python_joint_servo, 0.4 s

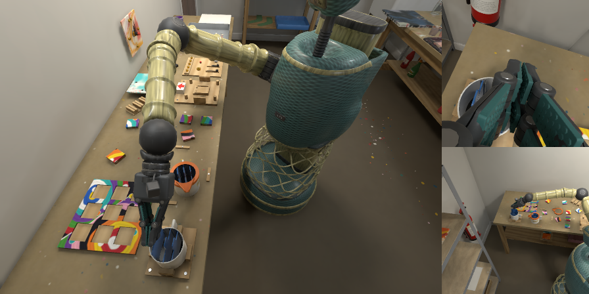R joints 118 15 70 80 103 37 21, 924 190 167, 52 54 -66, 72 -69 1, 1. Torso joints 397. Base. Camera 902 419 682, -41 -50 -76, -78 63 1
arm.servo_j([2.065, 0.267, 1.213, 1.403, 1.799, 0.638, 0.363])
arm.gripper.move(0.001)
torso.move(0.397)
base.move(0.000, 0.000, 0.000)

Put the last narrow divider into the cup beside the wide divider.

arm.servo_j([2.041, 0.267, 1.173, 1.436, 1.742, 0.580, 0.416])
arm.gripper.move(0.000)
